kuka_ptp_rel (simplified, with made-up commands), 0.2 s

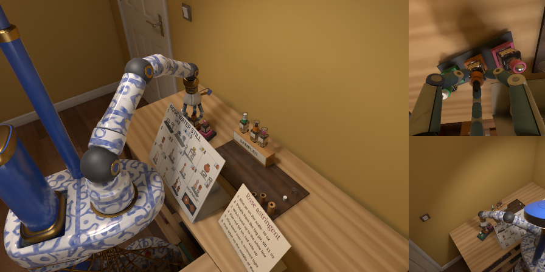R joints -57 59 -17 66 17 57 151, 459 442 98, 0 0 -100, -38 -92 0, 36, tips 0 -26 147, 22 13 146, -23 13 147. Torso joints 571. Base. Camera 217 -645 978, 19 71 -68, 96 -29 -4

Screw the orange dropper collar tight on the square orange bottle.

PTP_REL {A1 0.36, A2 -0.09, A3 0.68, A4 -0.05, A5 -0.70, A6 -0.04, A7 -2.85}
GRIP(36.4)
